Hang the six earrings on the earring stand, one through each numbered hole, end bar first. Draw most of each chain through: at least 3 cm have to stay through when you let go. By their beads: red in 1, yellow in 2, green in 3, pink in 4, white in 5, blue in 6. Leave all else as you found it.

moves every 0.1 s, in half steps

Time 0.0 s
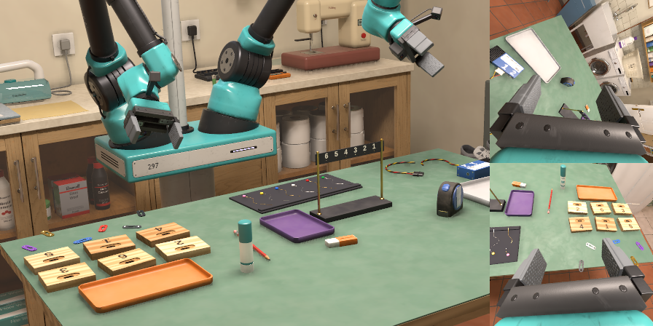C516 R446612691528549417415472455094 L607581726550547427460438432094

L500500500500500500466
L495506495502502498500
L487514490504504496500
L476526483507506493500
L465536476509510491500
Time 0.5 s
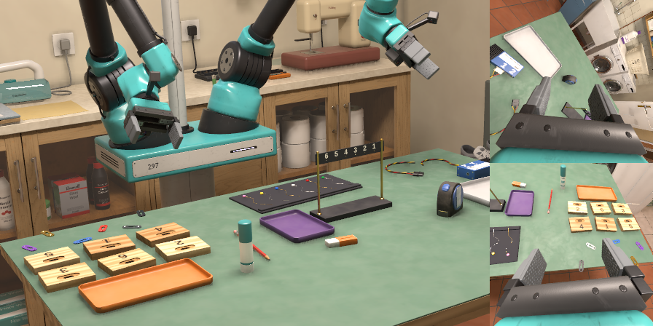C516 R446612691528549417415472455094 L603585723549548427455443432060

L452550466514514487500
L444560461516516484500
L439564457518518482500
L439566457518520482500
L439566457518520484500
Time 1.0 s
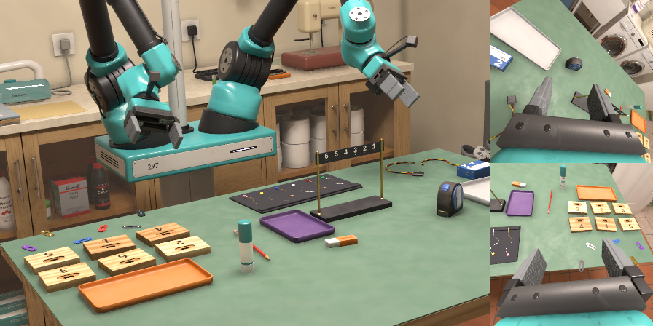C516 R446612691528549417415472455094 L588602712544553428436462433060

L439566457518518484500
L439564457518518482500
L439566457518518482500
L441564457516518484500
L439566457516520482500
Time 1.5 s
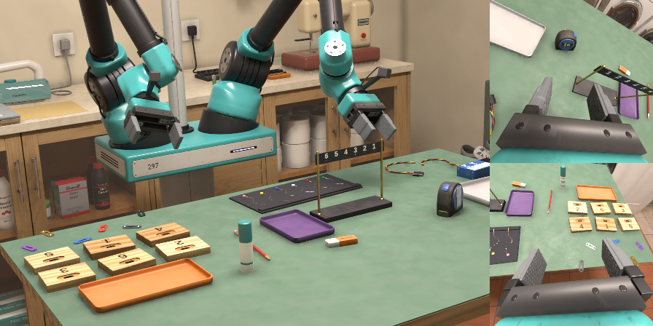C516 R446612691528549417415472455094 L571620700541558429420485441060

L442562461516518484500
L452550466514514487500
L463538473511512489500
L474528481509508493500
L485516488504504496500
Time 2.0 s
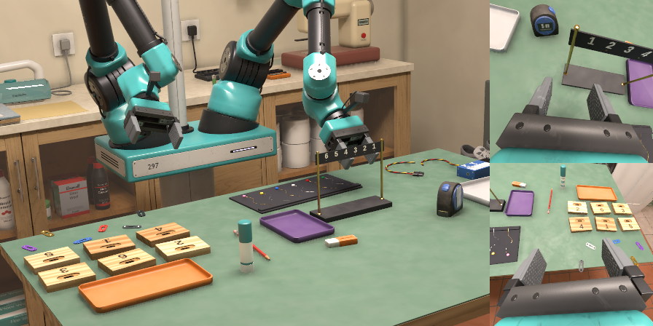C516 R446612691528549417415472455094 L560632692539562432414500450060

L494506497
hold
L500500500
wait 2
L502500500
L506504499
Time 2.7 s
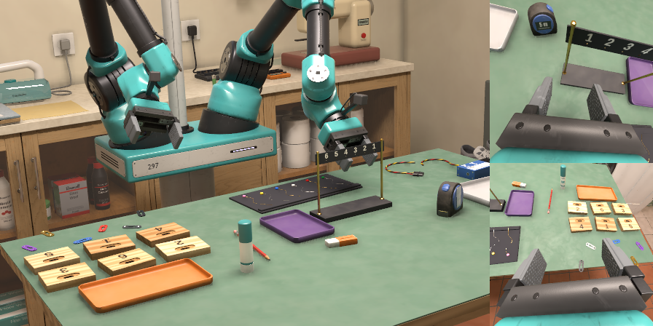C516 R446612691528549417415472455094 L560632692539562432413500450060

L511508495500502500500
L515512492
L520514486500502500460
L524516481
L525516475
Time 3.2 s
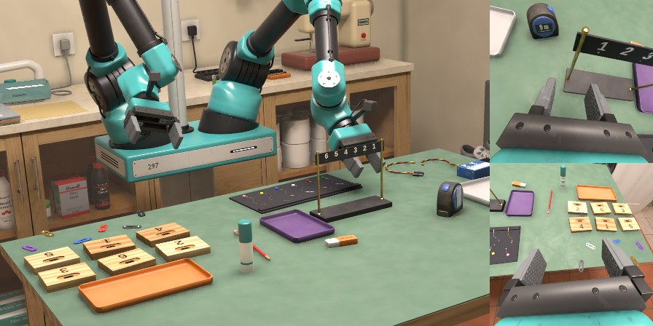C516 R446612691528549417415472455094 L565636688538562431413500451046

L524514471
L522512470
L517510472
L513506475
L510504481
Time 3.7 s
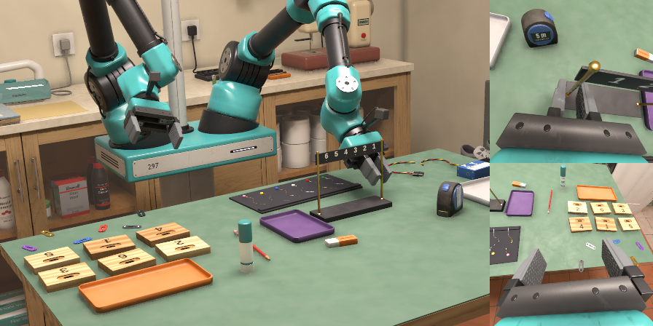C516 R446612691528549417415472455094 L570639681538562431413500451020

L508502487
hold
L500502498
hold
L500500500500500500480
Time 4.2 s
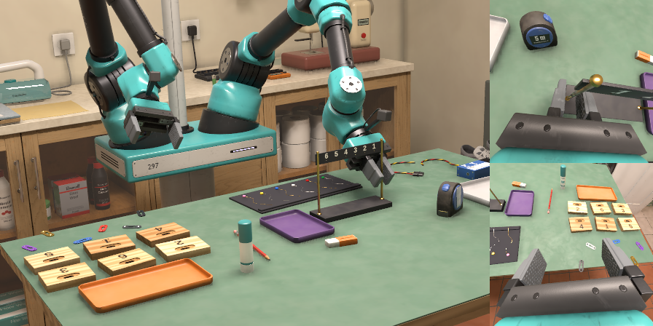C516 R446612691528549417415472455094 L571639679538562431413500451019

hold
hold
hold
hold
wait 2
R502502498502500500500
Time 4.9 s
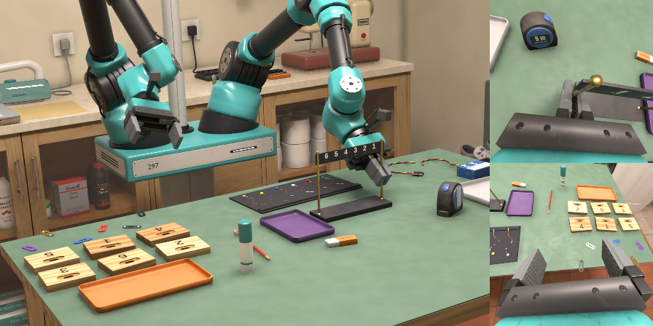C516 R446612691528549417415472455094 L571639679538562431413500451005

R504506496504498500500
R506510497506498503500
R509514495508496503500
R513518491510494503500
R515522490512494503500
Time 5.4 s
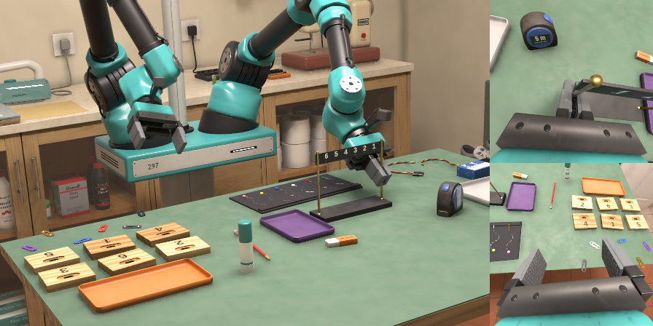C516 R449616689530555422418473450094 L571639679538562431413500451005

R517524490516492504500
R521524490518490504500
R523528491518490504500
R527528489518488502500
R531528490520484500500
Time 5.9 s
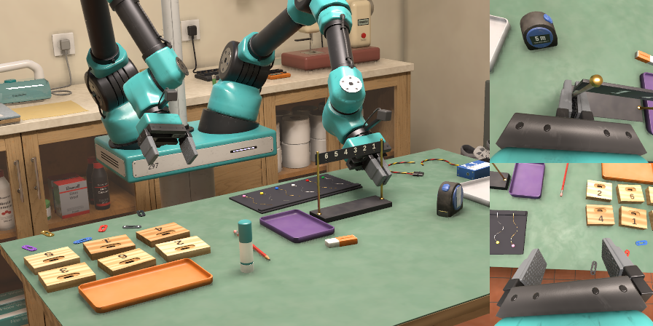C516 R456623686535568436424480438094 L571639679538562431413500451005

R535526492522482499500
R539524493522482499500
R541522491523480497500
R543518493523476493500
R547512493521474490500
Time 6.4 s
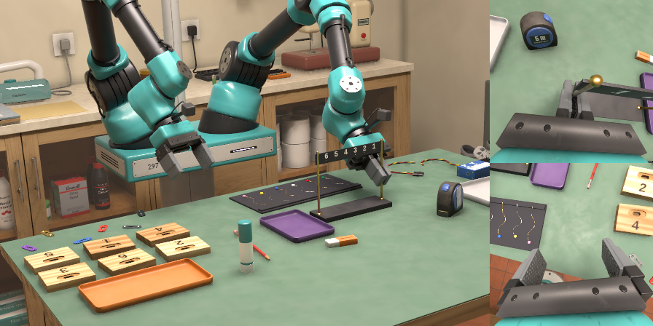C516 R467630685549578460438498422094 L571639679538562431413500451005

R549506494520474488500
R549502494518472486500
R549496494518470482500
R547488493516470480500
R547482493513470477500
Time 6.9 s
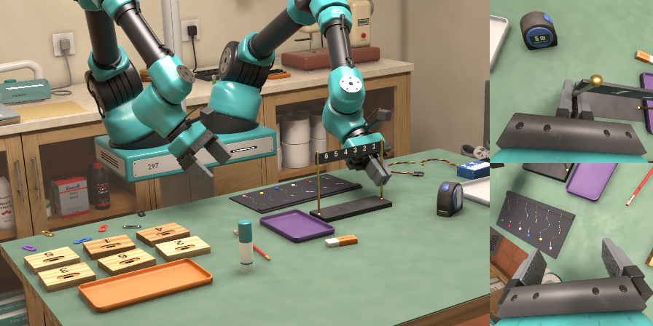C516 R481629683567573488463519409094 L571639679538562431413500451005

R547476493511470473500
R541474493509470471500
R537470492507468471500
R533468490503470470500
R525468489502472468500
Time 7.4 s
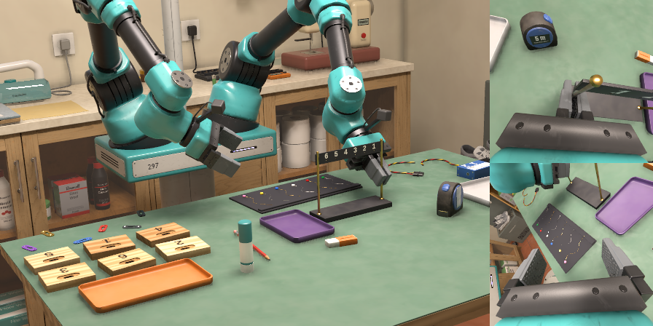C516 R491621681584553514497531405094 L571639679538562431413500452005

R520470488500472466500
R516472486498474466500
R510476483496476467500
R502482482496478467500
R498488482494480469500
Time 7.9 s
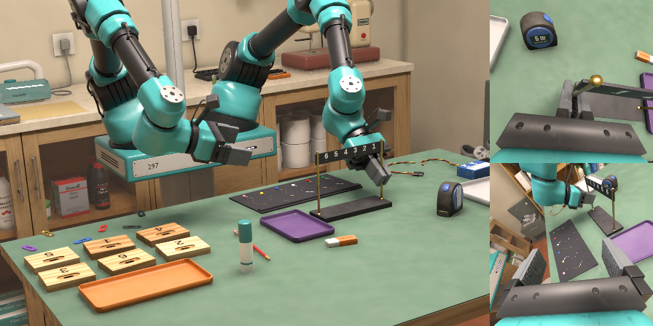C516 R494614677590527534528523407094 L571639679538562431413500452005

R496492483494482469500
R492494483493484471500
R490498485493488473500
R489500487493490477500
R489502487494492479500
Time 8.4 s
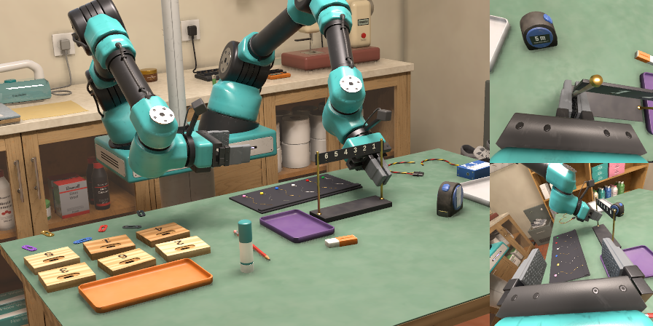C516 R491613673589508545544508411094 L571639679538562431413500452005

R491504491494492483500
R491502493496494485500
R493502493497496490500
R495502495499498494500
hold
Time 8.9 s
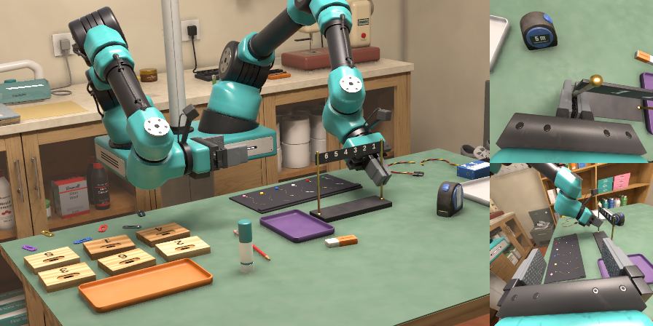C516 R489614671587500549549500413094 L571639679538562431413500452005

hold
R502502500500500500496
R506508501
R512514501
R514518504
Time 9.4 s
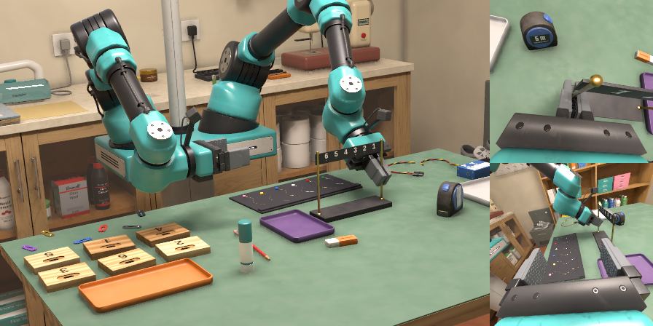C516 R491616671587500549549500413090 L571639679538562431413500452005

R516520504
R514518502
R512516501
R508510501
hold
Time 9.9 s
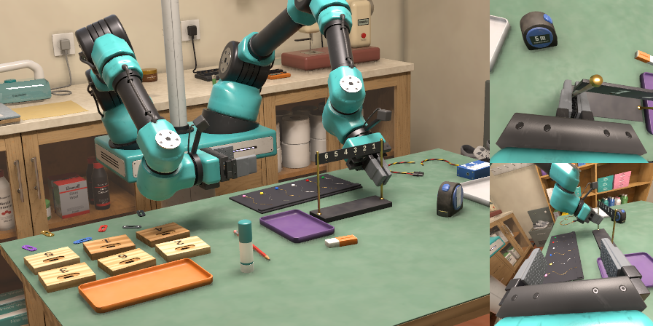C516 R494620672587500549549500413090 L571639679538562431413500452005

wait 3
L500496500
L500490500
L498478502
L494464501
L485450504
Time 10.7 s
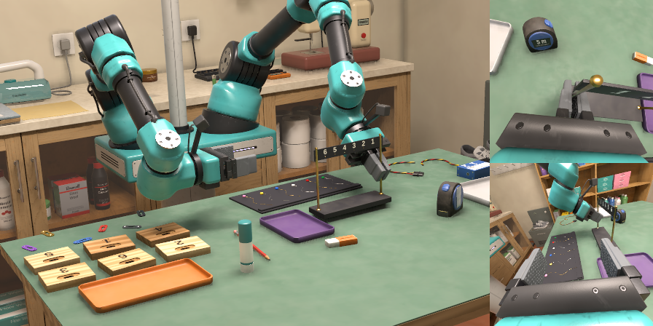C516 R494620672587500549549500413090 L570635680539562432413501452005

L479440510
L466436514
L455434519
L445442522
L436448527
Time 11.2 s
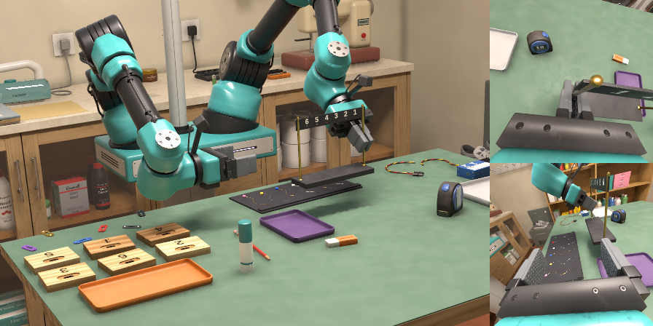C516 R494620672587500549549500413090 L560619684539562431412501452005

L428456530
L424458531
L432466526
L445472522
L458478517
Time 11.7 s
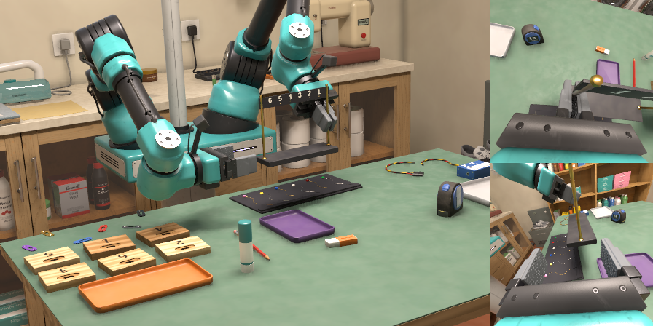C516 R494620672587500549549500413090 L542609692539562431413501452005

L473484511
L487492505
hold
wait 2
L500498500498500504500
hold
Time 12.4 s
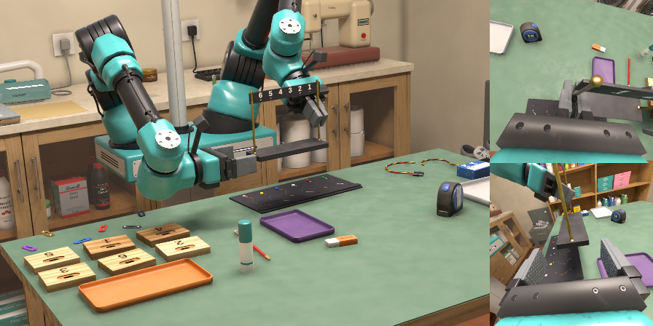C516 R494620672587500549549500413090 L538607693538562431413500451005

hold
hold
R506500503500500500486
R513500508
R523500513
R528500515
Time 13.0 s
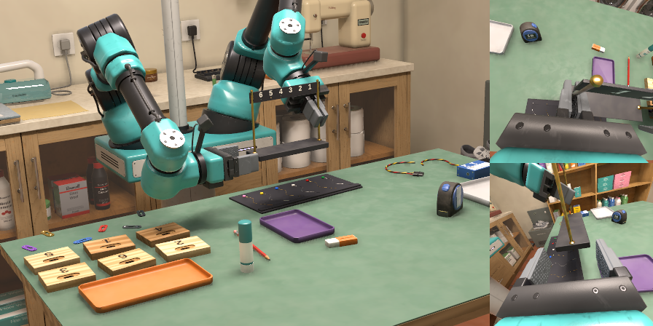C516 R497620673587500549549500413076 L538607693538562431413500451005

R536500518
R540502521498500498500
R538502519
R532500516
R523500513
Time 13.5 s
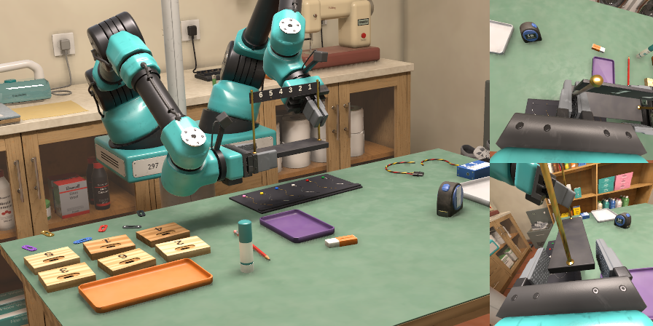C516 R507620678587499549549499413076 L538607693538562431413500451005

R515500510
R507500505
hold
R500500500500502500460
R500500500500502500460
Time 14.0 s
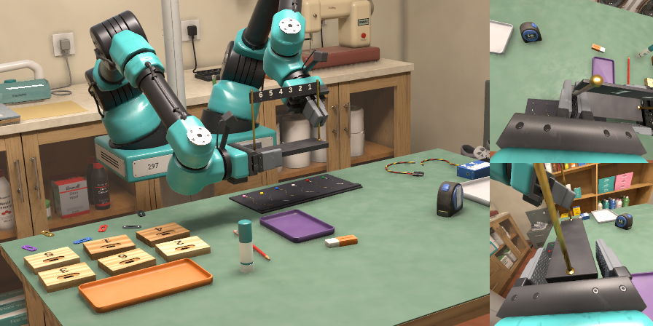C516 R509620680588499548548499412072 L538607693538562431413500451005

R500500500500500500460
R500500500500500500460
R500500500500500500490
R500500500500500500490
R500500500500500500490
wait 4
L498500500500500500525
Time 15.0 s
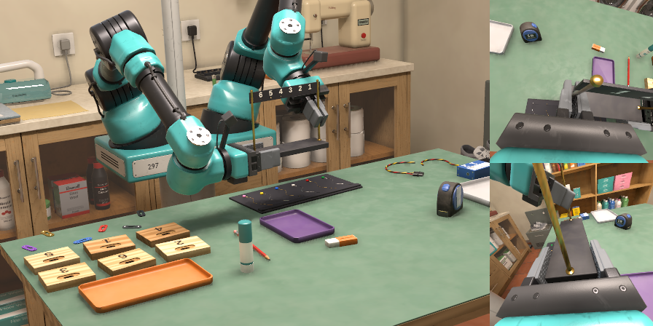C516 R509620680588499548548499412060 L538607693538562431413500451005

hold
L500500500
hold
hold
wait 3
L497500506
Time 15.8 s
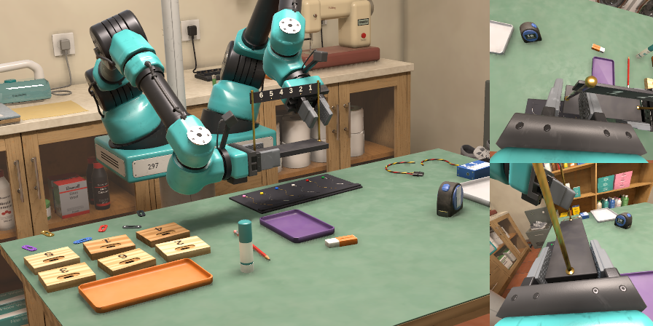C516 R509620680588500548548499412060 L538607693538562431413500451030

L490500515
L487504527
L485514539500498500500
R500498500504500500500 L486528549502494502510
R498498500508500503500 L489544557504490502500
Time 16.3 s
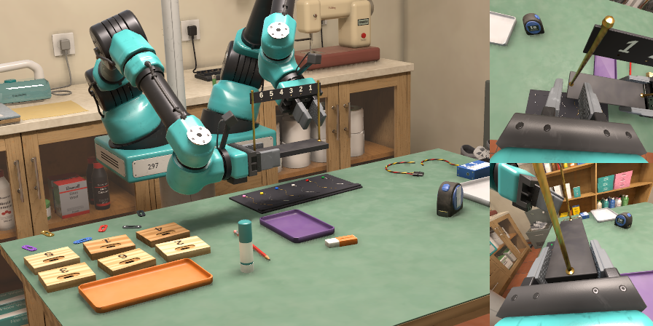C516 R509620679588500548548500412060 L535610702539562432414500450030

R498498500511498505500 L495560558504486502500
R496498500517498508500 L501574557506482503500
R496498500525500511500 L505582557506482503500
R494498501531500514500 L504584555506484503500
R492498501532500516500 L496578550504486502500
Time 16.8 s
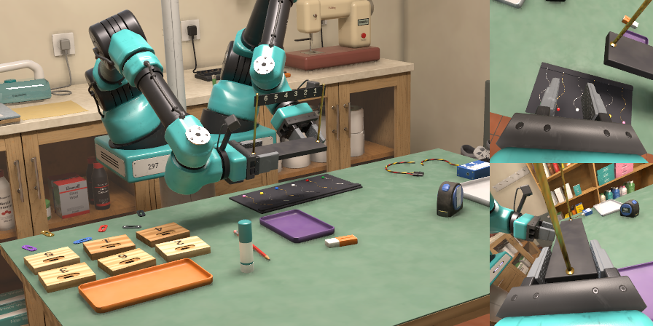C516 R508620679587501549547522415060 L535630717547566441422500437040

R492498499532498518500 L493566543504488502500
R494498499532498518500 L490550535504490502500
R494498501532500516500 L489534525
R492498501532500516500 L490520515
R492498499532498516500
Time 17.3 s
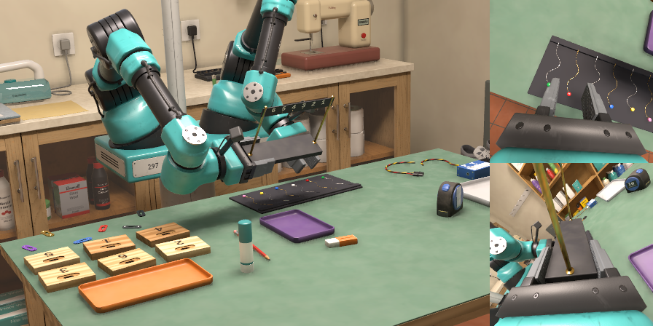C516 R506620680587501549541555427060 L532642726550568446426500432040

R494498499532498518500 L500502502
R494498501530500518500
R494498501532500516500
R492498499532498516500
R492498499532498516500
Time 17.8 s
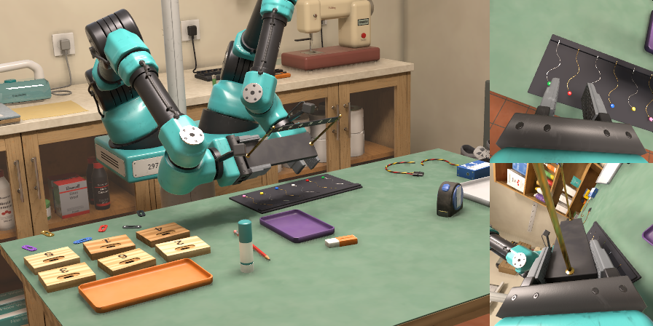C516 R504620680586502551529581449060 L532643726550568446426500432040

R492498501532500516500
R494498501532500516500
R494498499532498516500
R492498499532498518500
R492498501530500518500
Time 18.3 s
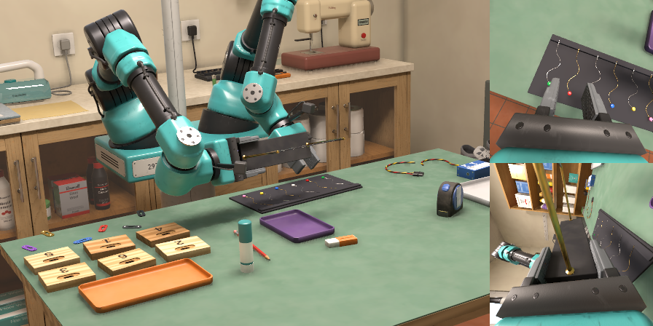C516 R502620680585501552512597477060 L532643726550568446426500432040

R494498501528500515500
R494500499527500511500
R496498500521500509500
R498498500513498506500
R500498502508498503500
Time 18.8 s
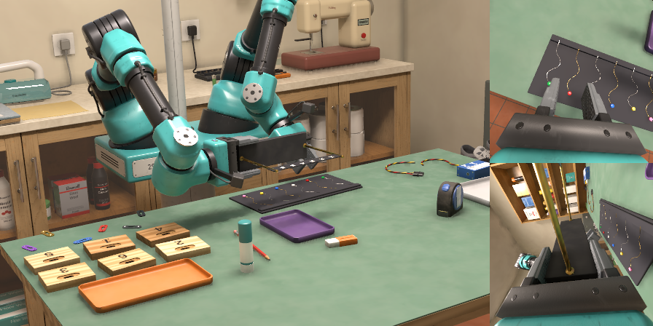C516 R500620680585501552500600498060 L532643726550568446426500432040

R500498500504500500500
hold
hold
hold
L503508494500500500478
L505516491
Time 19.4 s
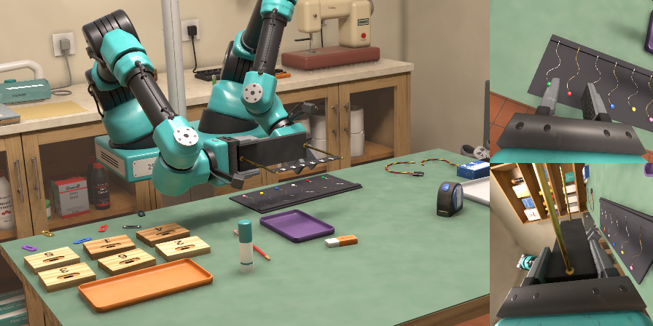C516 R500620680585501552499600500060 L533643726550568446426500432039

L505520491
L505518495
L502514496
L500512498
L500508500
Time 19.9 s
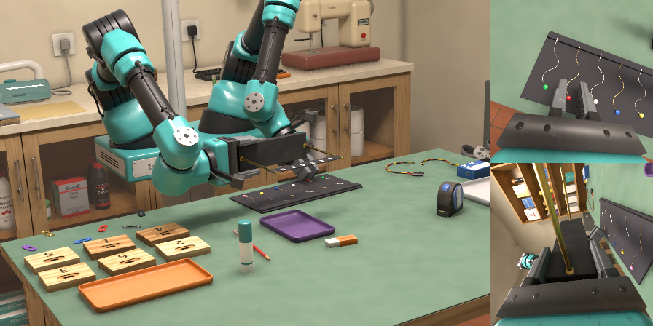C516 R500620680585501552499600500060 L533648724550568446426500432018

L500504500
hold
hold
L500500500500500500490
hold
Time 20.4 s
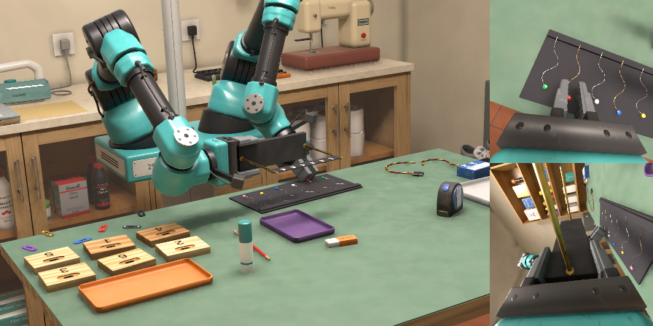C516 R500620680585501552499600500060 L533648724550568446426500432010

hold
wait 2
L500500500500500500497
hold
hold
L502498500
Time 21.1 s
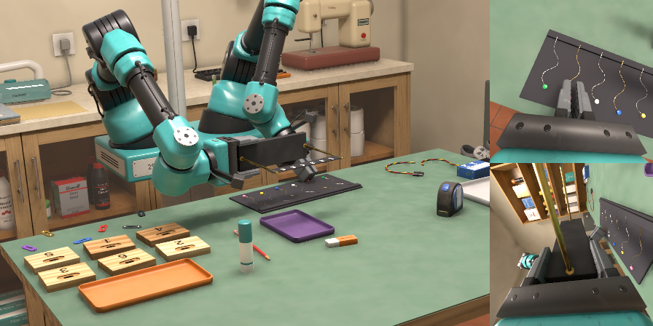C516 R500620680585501552499600500060 L533648724550568446426500432007

L502492500500498500500
L500482498498496502500
L500472496496496504500
L501458494493494505500
L501444492489490505500
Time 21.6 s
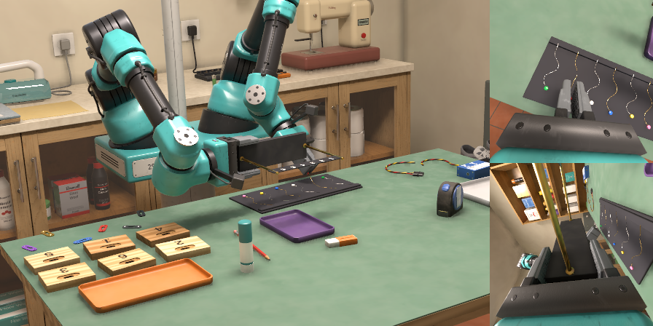C516 R500620680585501552499600500060 L534642723550568446429496430007

L503426490485486506500
L504416486483484510500
L504408482482482512500
L507402477480480512500
L507402471479480510500
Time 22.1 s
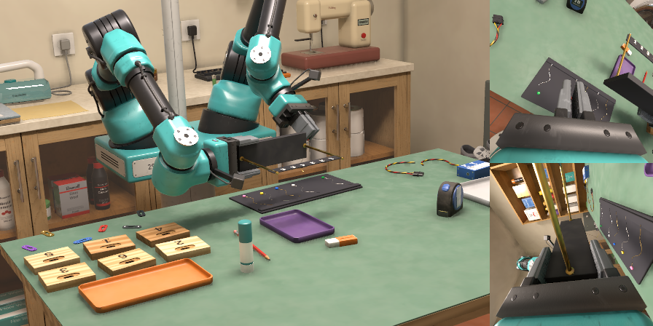C516 R500620680585501552499600500060 L535618719553563443442478421007

L506404466481480510500
L505408456483482510500
L506416448485486510500
L507424436485488508500
L508432430487488505500
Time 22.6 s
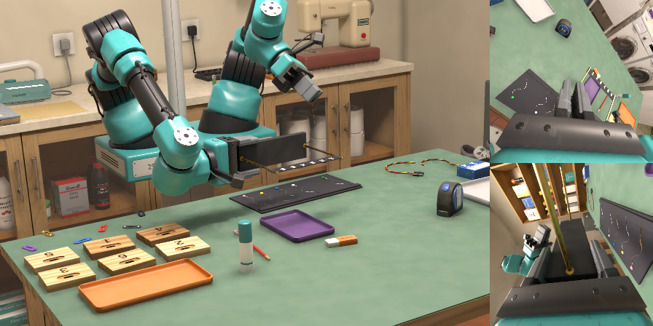C516 R500620680585501552499600500060 L537594706557559442458461418007

L509446425491490505500
L510454419491492505500
L510472417492494503500
L508484418492496503500
L509498425494496503500
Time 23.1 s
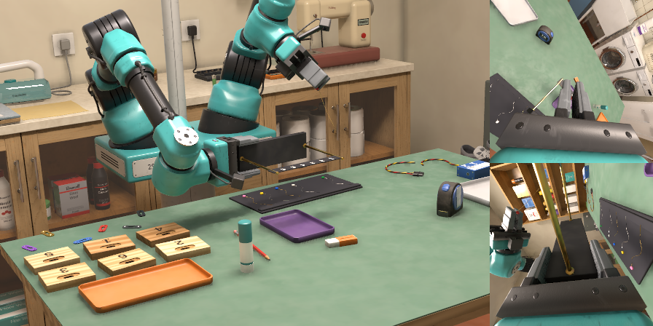C516 R500620680585501552499600500060 L539584684559557443466453419007

L508506432496496502500
L507514444496498502500
L505514458496498500500
L503514472498498500500
L500510482
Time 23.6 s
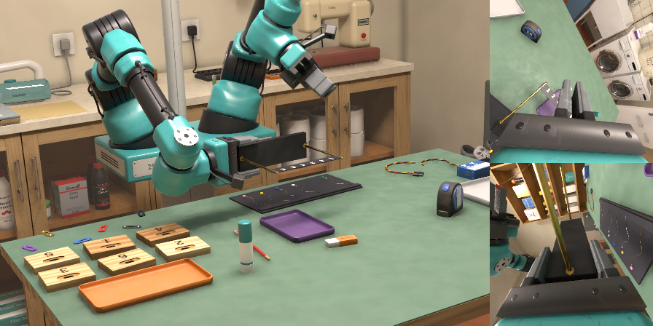C516 R500620680585501552499600500060 L540586670560556443469450419007

L501506490
L500504496
hold
hold
hold
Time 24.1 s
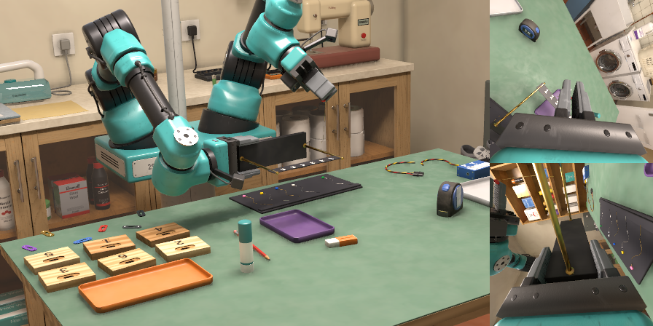C516 R500620680585501552499600500060 L541587669560556443469450419007

hold
hold
hold
hold
hold
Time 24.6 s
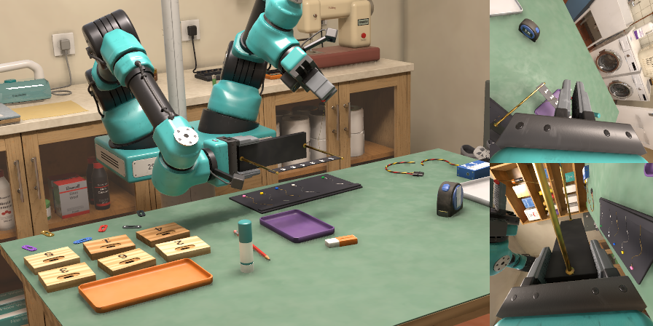C516 R500620680585501552499600500060 L541587669560556443469450419007

hold
hold
hold
hold
hold
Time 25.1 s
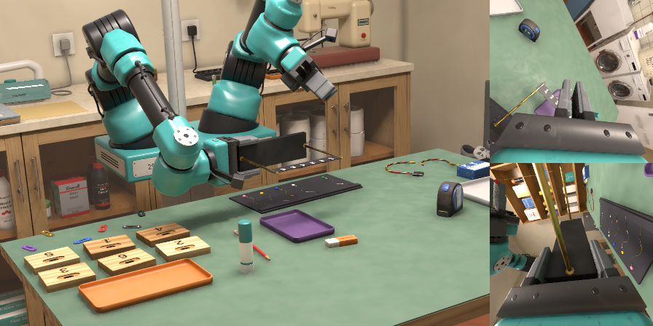C516 R500620680585501552499600500060 L541587669560556443469450419007

hold
hold
hold
hold
hold
